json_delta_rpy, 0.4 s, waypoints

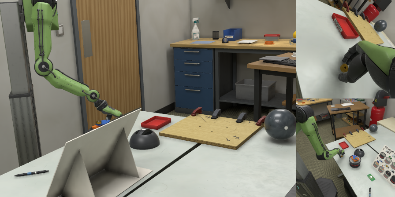R 371 -282 756, 1 -6 -100, 99 -15 2, 36, tips 15 20 124, 24 71 125, 7 72 125, -10 40 66. Base. Camera 133 -2298 1446, 20 95 -25, 97 -22 -5

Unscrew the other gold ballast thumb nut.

{"arm": {"position": {"x": -4.5, "y": -25.9, "z": 47.5}, "rotation": {"roll": 2.9, "pitch": 0.6, "yaw": -9.2}, "grip": 0.26, "thumb": {"thumb_x": 0.2, "thumb_y": 5.9, "thumb_z": -0.8}, "index": {"index_x": 0.0, "index_y": -2.4, "index_z": 0.0}, "middle": {"middle_x": 0.0, "middle_y": -4.0, "middle_z": -1.0}, "ring": {"ring_x": 0.0, "ring_y": 0.0, "ring_z": -0.9}}, "base": {"forward": 0.0, "left": -0.1, "turn_left": 0.0}}
